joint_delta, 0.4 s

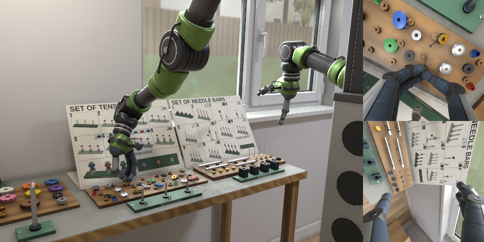R joints 5 -16 124 -5 -104 -5, 457 -266 256, 69 -8 -72, 72 4 69, 126, tips 0 -75 146, 12 74 147, -12 74 147. L joints 6 27 37 -32 -84 -63, 528 315 38, -7 -10 -99, -45 89 -6, 0, tips 0 5 142, 12 -7 144, -12 -7 144. Torso joints 814. Base. Camera -420 669 423, 84 -50 -19, -51 -86 2

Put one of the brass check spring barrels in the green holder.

Rt500500500i500500500m500500500 L500507479499512507509t500509504i500494503m500494503 B500500500
